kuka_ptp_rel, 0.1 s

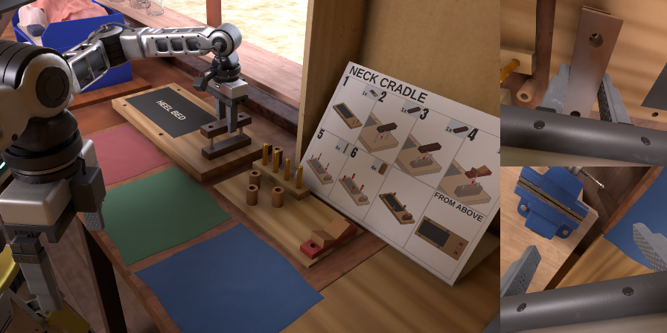R joints 140 46 -100 117 -48 98 -109, 302 -159 1155, 0 0 -100, 0 100 0, 110. L joints 104 81 -95 96 -87 98 -123, 394 462 992, 0 0 -100, -67 74 0, 33. Torso joints 390. Base. Camera 520 -501 1517, -6 83 -56, 100 8 1

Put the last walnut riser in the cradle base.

L: PTP_REL {A1 -0.30, A2 0.09, A3 -0.12, A4 0.09, A5 -0.09, A6 -0.41, A7 -0.02}
L: GRIP(0.9)
